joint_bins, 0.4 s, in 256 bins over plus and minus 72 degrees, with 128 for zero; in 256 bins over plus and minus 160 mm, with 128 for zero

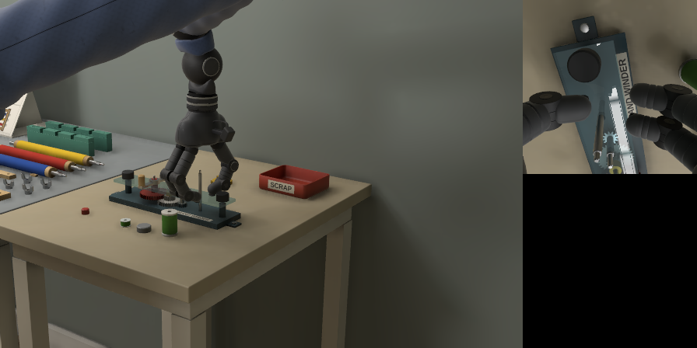R joints 122 38 -121 116 -70 18 -9, 692 -201 50, 0 0 -100, -99 11 0, 31, tips 0 -28 159, 15 26 160, -15 26 160. Torso joints 548. Base. Camera -244 -1187 506, 72 64 -29, 67 -74 2

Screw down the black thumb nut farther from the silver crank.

128 129 128 129 128 128 128 53 128 128 128 128 128 128 128 128 128 128 128 128 128
